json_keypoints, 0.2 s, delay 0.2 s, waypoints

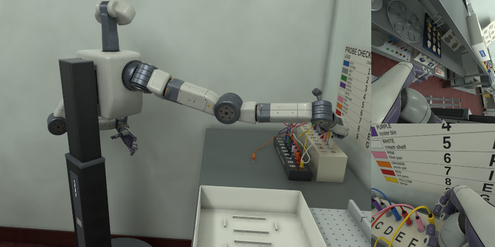R 583 -743 165, 50 50 -71, 75 -66 7, 10, tips 18 29 107, 18 65 108, 6 44 75, -10 40 66, -22 39 59. L 98 27 15, -83 -56 -4, -51 73 46, 96, tips 15 12 123, 21 -106 124, 4 -106 125, -13 -107 122, -28 -104 102. Base. Camera -656 -1246 591, 64 70 -31, 74 -67 1
{"right": {"points": [523.3, -802.5, 250.6, 571.4, -733.1, 164.0, 594.3, -753.0, 166.0], "thumb": [17.7, 28.8, 106.8], "index": [17.5, 64.6, 107.6], "middle": [6.3, 43.9, 75.0], "ring": [-10.5, 40.2, 66.3], "little": [-21.7, 39.2, 59.3]}, "left": {"points": [197.4, 94.0, 18.8, 68.3, 69.7, 40.9, 127.2, -15.1, -11.9], "thumb": [15.0, 12.0, 123.1], "index": [21.1, -105.6, 124.2], "middle": [4.0, -106.2, 125.3], "ring": [-12.6, -106.9, 121.5], "little": [-28.2, -104.4, 102.2]}, "base": [0.0, 0.0, 0.000]}

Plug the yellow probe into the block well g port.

{"right": {"points": [527.5, -799.3, 254.8, 573.0, -732.6, 164.9, 595.8, -752.3, 166.8], "thumb": [17.6, 28.3, 108.3], "index": [17.5, 64.9, 107.9], "middle": [6.3, 43.5, 73.9], "ring": [-10.5, 41.2, 67.3], "little": [-21.1, 39.5, 58.3]}, "left": {"points": [198.0, 93.5, 19.2, 68.9, 69.1, 41.2, 127.9, -15.4, -12.1]}, "base": [-0.2, -0.2, 0.000]}
